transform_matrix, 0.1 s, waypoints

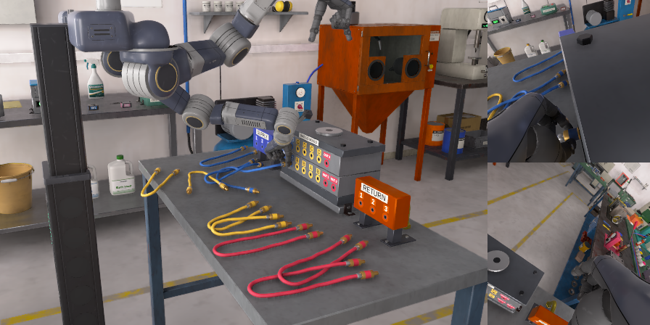R 576 -191 1373, 0 0 -100, 100 0 0, 72, tips 15 -12 123, 15 106 124, 6 43 74, -10 40 66, -21 39 60. L 610 93 931, 40 7 -92, 17 -99 -1, 0, tips 12 -41 122, 15 -67 126, 6 -45 63, -10 -43 56, -22 -42 51. Base. Camera -166 -1304 1445, 38 87 -31, 92 -40 0
right matrix: 0.000 1.000 0.000 0.576 1.000 0.000 -0.003 -0.191 -0.003 0.000 -1.000 1.373; gripper: 0.072; thumb: 0.015 -0.012 0.123; index: 0.015 0.106 0.124; middle: 0.006 0.043 0.074; ring: -0.010 0.040 0.066; little: -0.021 0.039 0.060
left matrix: 0.904 0.166 0.395 0.610 0.150 -0.986 0.071 0.093 0.401 -0.005 -0.916 0.931; gripper: 0.000; thumb: 0.012 -0.041 0.122; index: 0.015 -0.067 0.126; middle: 0.006 -0.045 0.063; ring: -0.010 -0.043 0.056; little: -0.022 -0.042 0.051
base: 0.000 0.000 0.000

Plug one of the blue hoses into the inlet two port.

right matrix: 0.000 1.000 -0.001 0.578 1.000 0.000 -0.002 -0.191 -0.002 -0.001 -1.000 1.372; gripper: 0.071; index: 0.016 0.106 0.124
left matrix: 0.904 0.146 0.403 0.617 0.136 -0.989 0.053 0.085 0.406 0.007 -0.914 0.933; thumb: 0.019 -0.069 0.107; index: 0.023 -0.026 0.107; middle: 0.006 -0.044 0.063; little: -0.021 -0.041 0.052
